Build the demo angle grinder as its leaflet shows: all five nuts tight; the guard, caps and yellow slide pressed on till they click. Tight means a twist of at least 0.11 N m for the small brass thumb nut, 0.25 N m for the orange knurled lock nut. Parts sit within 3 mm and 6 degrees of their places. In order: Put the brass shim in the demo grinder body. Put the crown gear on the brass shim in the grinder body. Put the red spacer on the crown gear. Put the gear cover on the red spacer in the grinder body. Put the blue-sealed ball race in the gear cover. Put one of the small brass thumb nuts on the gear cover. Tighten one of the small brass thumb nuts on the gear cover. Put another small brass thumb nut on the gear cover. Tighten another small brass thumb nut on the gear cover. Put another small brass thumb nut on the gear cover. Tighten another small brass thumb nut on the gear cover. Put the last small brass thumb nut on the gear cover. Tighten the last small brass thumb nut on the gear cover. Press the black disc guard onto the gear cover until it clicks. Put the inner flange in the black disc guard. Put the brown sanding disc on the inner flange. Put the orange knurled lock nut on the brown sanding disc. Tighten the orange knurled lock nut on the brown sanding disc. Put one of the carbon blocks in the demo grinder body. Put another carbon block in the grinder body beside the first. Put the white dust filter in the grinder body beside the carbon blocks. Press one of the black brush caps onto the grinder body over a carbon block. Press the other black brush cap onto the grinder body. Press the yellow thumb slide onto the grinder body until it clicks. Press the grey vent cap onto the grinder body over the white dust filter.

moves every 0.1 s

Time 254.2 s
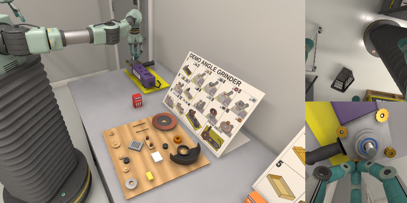C537 R475633555500600500408500538003t500490647i508505647m492505647e451574488 L294577562500600500595500468142t500582647i571459647m429459647e227538555

R498498499500441500500
R499498499500441500500
R499498499500441500500
R499499498500441500500
R498498499500441500500
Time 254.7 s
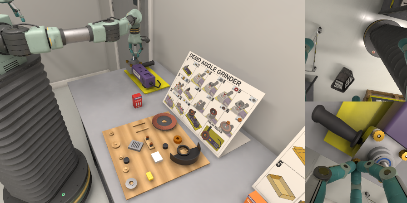C537 R475633555500600500421500438003t500490647i508505646m492505647e451571489 L294577562500600500595500468142t500582647i571459647m429459647e227538555

R499499499500441500500
R499499499500441500500
R499498498500441500500
R498498499500441500500
R499498498500441500500
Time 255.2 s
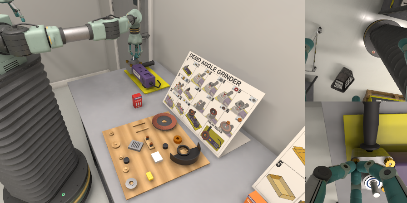C537 R475633555500600500505500400003t500490647i508505646m492505647e451569489 L294577562500600500595500468142t500582647i571459647m429459647e227538555

R498498499500441500500
R499498499500441500500
R499499499500441500500
R499499499500441500500
R499498498500441500500
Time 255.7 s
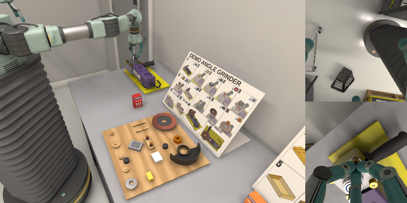C537 R475633555500600500585500447002t500490647i508505646m492504647e451567489 L294577562500600500595500468142t500582647i571459647m429459647e227538555

R499498498500441500500
R499498498500442501500
R498502499500453500500
R498509499500473500500
R498511499500501500500
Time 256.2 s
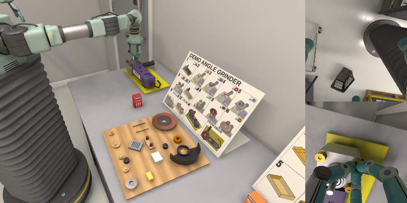C537 R475634555500600500598500521002t500490647i508505646m492504647e451566489 L294577562500600500595500468142t500582647i571459647m429459647e227538555

R499509498500530500500e497513505 Le501501501
R499509498500550501500
R499509498499558501500m499501501
R499509499499560501500i501501501
R498509499499560500500
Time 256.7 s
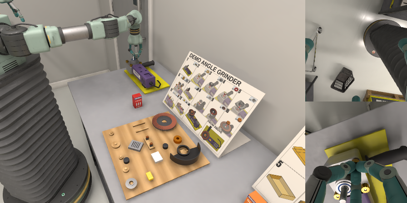C537 R475634555500600500590500456002t500490647i508504646m492504646e450568489 L294577562500600500595500468142t500582647i571459647m429459647e227539555

R498508498500560500500
R498508498500560501500m498501502
R498508497500561500500
R498508497500561500500m494499503
R498508498500561500500i501502502
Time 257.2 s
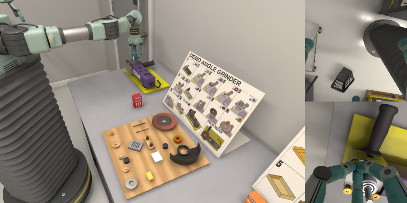C537 R476634555501600500516500401001t500490647i508504645m495506645e451570489 L294577562500600500595500468142t500582647i571459647m429459647e227539555

R498508498500560501500m493499503
R498508499500560501500m492499504
R498508499500560501500i502503503m491498504
R498508500500560500500
R498508500500560500500m490498504
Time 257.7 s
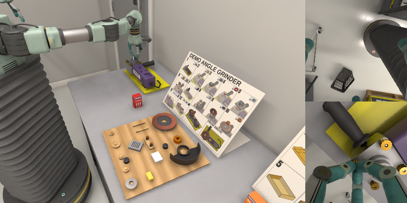C537 R475634555500600500435500424001t500490647i508503646m495506646e451572489 L294577562500600500595500468142t500582647i571459647m429459647e227539555

R498508500500560500500i502504503
R499508500500560501500m489498504
R499509500500561501500i502505503m493500503
R498509499500561500500i502508503
R498509499500561499500m492500503e497516502
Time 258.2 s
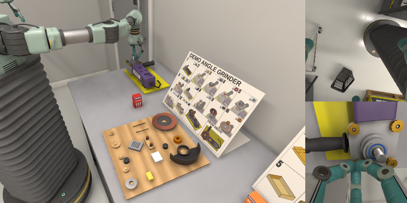C537 R475634555500600500402500518001t500489647i508501646m493503646e450573489 L294577562500600500595500468142t500582647i571459647m429459647e227539555

R498509499500560500500i502509503m492501503e497516502
R499509499500560500500i503510503e497514502
R499509499500560500500i503511503m492502503e498510504
R499505499499549500500i503512503m492503503
R499498499499529501500i503513503
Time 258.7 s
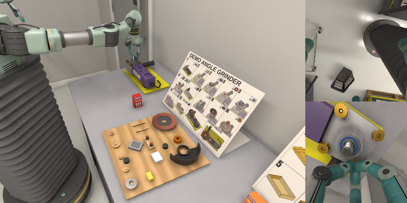C537 R475634555501600500455500589001t500490647i507502646m492503646e450577489 L293577562500600500595500468142t500582647i571459647m429459647e227539555

R500495499i504512504m492504504
R500495500500503500500
Ri500496499m501501500
Ri498492498m506499498
hold
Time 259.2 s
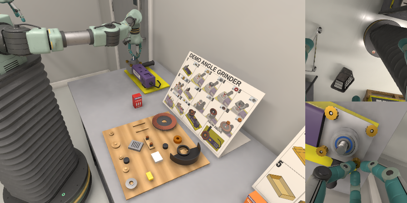C537 R475633556500600500464500593008t500490647i510509648m487506648e450576489 L294577562500600500595500468142t500582647i571459647m429459647e227538555

Ri498496499m504499498
Ri499498499
R499499499500497500500
R499499499500479500500
R499498498500459500500
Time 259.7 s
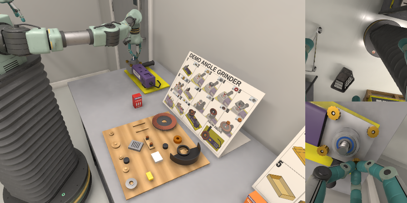C537 R475633555500600500456500590003t500490647i508505647m492505646e450576489 L294577562500600500595500468142t500582647i571459647m429459647e227538555

R499498498500445500500
R499498498500442500500
R498498499500441500500
R499498499500441500500
R498499499500441500500
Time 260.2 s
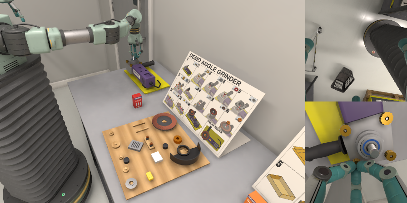C537 R475633555500600500402500520003t500490647i508505647m492505646e451573489 L294577562500600500595500468142t500582647i571459647m429459647e227538555

R499499499500441500500
R499499499500441500500
R499499498500441500500
R498498498500441500500
R499498498500441500500
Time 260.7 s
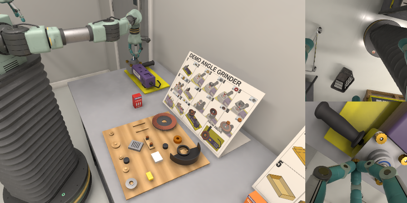C537 R475633555500600500428500431003t500490647i508505646m492505646e451571488 L294577562500600500595500468142t500582647i571459647m429459647e227538555

R499498499500441500500
R499498499500441501500
R498498500500441500500
R498499499500441500500
R498498499500441500500
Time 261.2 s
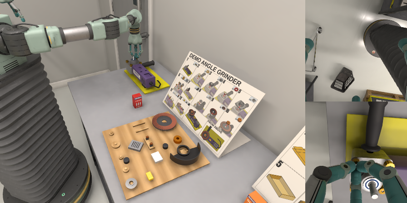C537 R475633555500600500515500401003t500490647i508505646m492505646e451568489 L294577562500600500595500468142t500582647i571459647m429459647e227538555

R499498498500441500500
R499498498500441500500
R499499498500441500500
R499499498500442500500
R499499499500441500500
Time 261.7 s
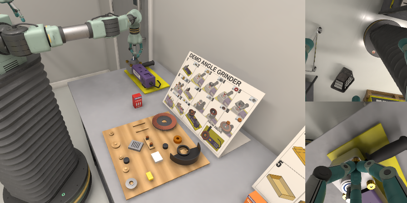C537 R475633555501600500589499455003t500490647i508505646m492504646e451566489 L294577562500600500595500468142t500582647i571459647m429459647e227538555

R499498499500441501500
R499499499500444500500
R499505499500463500500
R499511499500486500500
R498510498500517500500
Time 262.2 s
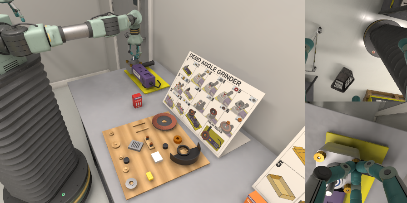C537 R475634556500600500597500524003t500490647i507504645m491505647e451566489 L294577562500600500595500468142t500582647i571459647m429459647e227538555

R498508497500541500500m501500500
R499508497499555501500e497512504
R499508498499559501500i502500502
R499508498499560501500m501498500
R498508498499560500500
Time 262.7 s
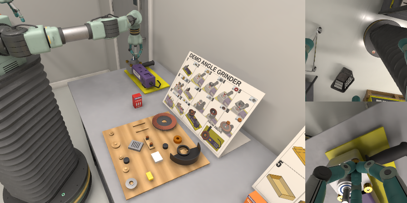C537 R475634555500600501585500448003t500491646i507504645m491506647e451568489 L294577562500600500595500468142t500582647i571459647m429459647e227539555

R498508498500561501500
R497509498500561501500i502503502m500495499
R496508498500561500500i503503503m496491499
R496507497500561499500i501502501m494490500
R497507498500561499500i499501500m492488500
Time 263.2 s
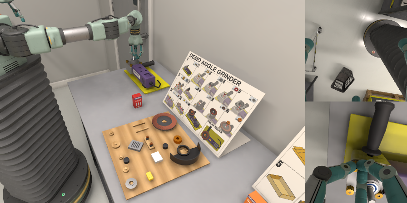C537 R476635555500600500507500400005t500491646i510504647m499513646e450570490 L294577562500600500595500468142t500582647i571459647m429459647e227539555

R497507498500561500500t500499501m490487500
R497507499500561500500m492487499
R497507500500560500500i499501499m493486499
R497507500500560500500m494485498
R497507501500560501500m495484498
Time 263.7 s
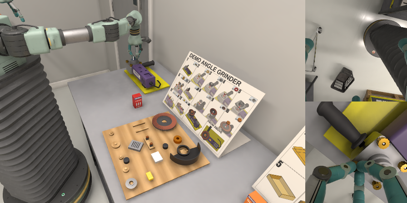C537 R476635555501600500422501438005t500491646i508504646m492511647e451572489 L294576562500600500595500468142t500582647i571459647m429459647e227539555

R498507501500560501500t500498502m497486498
R498507501500560500500m498484498
R498507499500561500500i498506500m500489498e498513502
R496506498500562500500t500502499i497509501
R494505497501561499500i499512503m502503501
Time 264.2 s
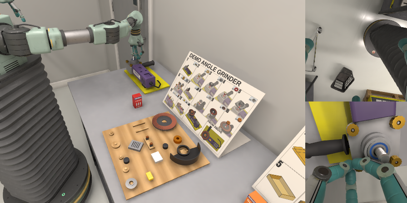C537 R477635556500600499404500527008t500488648i509494644m488495645e450574490 L294577563500600500595500468142t500582647i571459647m429459647e227538555

R494504498501561500500i499514503m502506501
R494504499501561500500i500515504m502506501
R495503501501557500500i500516505m502506501
R495497502500539500500i500517505m503507501
R495491502i500519505m502505501
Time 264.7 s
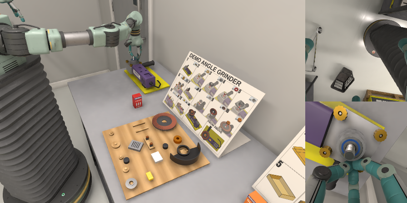C537 R476635554501600499460501592005t500489648i509496645m490501647e450577489 L294576562500600500595500468142t500582647i571459647m429459647e227539555

R495491504t500502499i500519504m503505500
Ri499519503m503506500
R497496501501501500500i496509500
R499497497i499494499m500499500
Ri499490498
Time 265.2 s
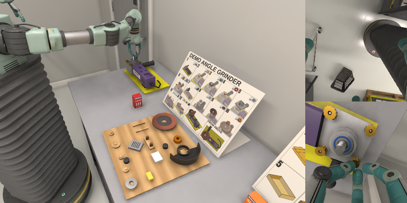C537 R475633556500600500464500593008t500490647i508515649m493507647e450576489 L294577563500600500595500468142t500582647i571459647m429459647e227539555

R500499497500497500500i500490498
R499499499500479500500
R498499500500459500500
R498498500500446500500
R499498499500442500500
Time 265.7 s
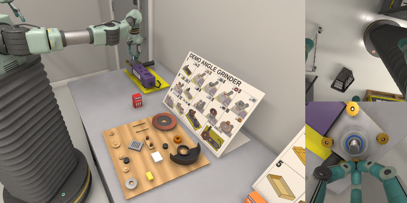C537 R475633555500600500428500570003t500490647i509505647m492505647e451575489 L294577562500600500595500468142t500582647i571459647m429459647e227539555

R499498498500441500500
R499498498500441500500
R499498499500441500500
R499498499500441500500
R498499499500441500500
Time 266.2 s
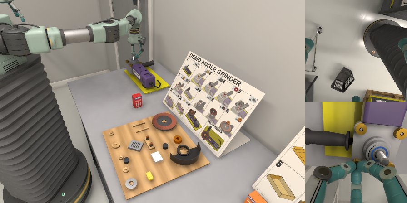C537 R475633555500600500400500491003t500490647i508505647m492505647e451572489 L294577562500600500595500468142t500582647i571459647m429459647e227539555

R499499498500441500500
R499498498500441500500
R499498498500441500500
R498498499500441500500
R499499499500441500500
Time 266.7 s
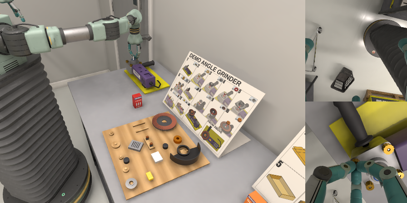C537 R475633555500600500459500409003t500490647i508505646m492505647e451569489 L294577562500600500595500468142t500582647i571459647m429459647e227539555

R499499499500441500500
R499498499500441500500
R499498499501441500500
R498498499500441500500
R499498498500442500500
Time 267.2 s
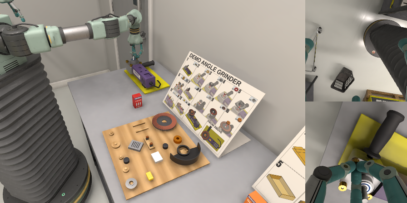C537 R475633555500600500551500414003t500490647i508505646m492505647e451567489 L294577562500600500595500468142t500582647i571459647m429459647e227539555

R498498499500441500500
R499499498500441500500m500501500
R499499498500441500500
R499498498500441500500
R499499499500445500500
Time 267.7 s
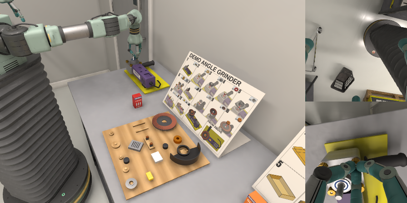C537 R475633555500600500600500492003t500490647i508505646m492505647e451566489 L294577562500600500595500468142t500582647i571459647m429459647e227539555

R498505499500462500500
R498511499500486500500
R499510499500517500500
R498509499499541501500
R498509499499555501500e496512506
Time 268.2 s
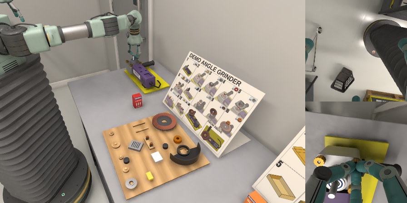C537 R475634555501600501600499502002t500490647i508504646m492505646e451566489 L293576562500600500595500468142t500582647i571459647m429459647e227539555

R499509499499559501500m499500501e497513504
R499509499500560500500i501501501
R499509499500560500500
R499509499500560500500
R498508498500560501500i502502502
